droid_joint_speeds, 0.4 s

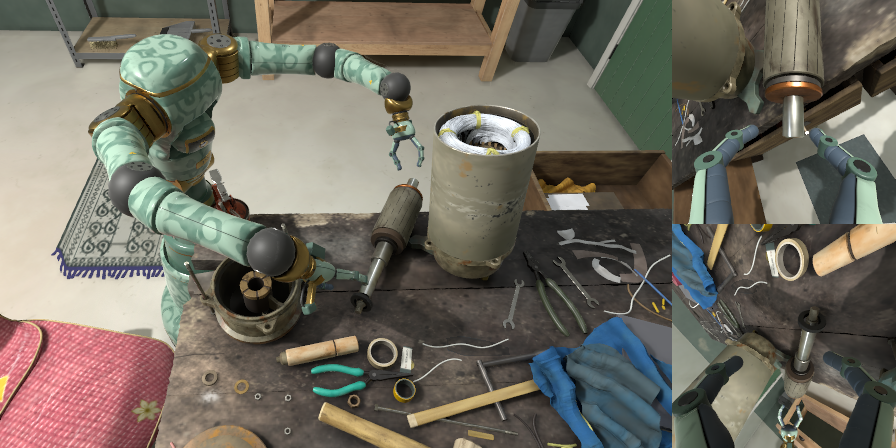R joints 121 39 -125 47 -34 57 -22, 603 -258 1042, 52 43 -74, -78 -13 -62, 61, tips 0 -37 92, 0 35 92. L joints 89 40 -70 74 -89 59 -159, 581 129 989, 50 -50 -71, -82 0 -57, 40, tips 0 26 96, 0 -25 97. Torso joints 314. Camera 736 -623 1668, -25 59 -77, 90 44 4

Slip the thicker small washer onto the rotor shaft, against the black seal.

[0.44, -0.01, 0.09, -0.09, -0.63, 0.54, -0.22, 0.60, 0.000, 0.035, -0.009, 0.000, -0.016, -0.005, 0.00, 0.00, 0.00, -0.01, 0.00, 0.00, 0.00, 0.52, 0.000, 0.000, 0.000, 0.000, 0.000, 0.000, 0.000]
